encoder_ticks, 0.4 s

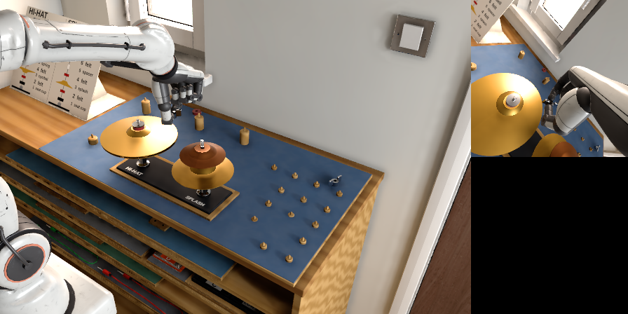R joints 4 -10 118 13 45 -52, 566 38 169, 4 -1 -100, 93 36 4, 3, tips 24 48 154, 26 82 156, 9 64 89, -14 60 79, -31 59 72. Torso joints 365. Base. Camera -180 -644 752, 68 45 -58, 56 -83 2
2097,1931,3387,2191,2557,1457,3,24,48,154,26,82,156,9,64,89,-14,60,79,-31,59,72,365,0,0,2048

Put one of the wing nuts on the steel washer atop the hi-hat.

2042,1867,3434,2227,2630,1333,0,25,55,152,27,76,154,9,64,89,-15,60,79,-30,59,72,365,0,0,2048
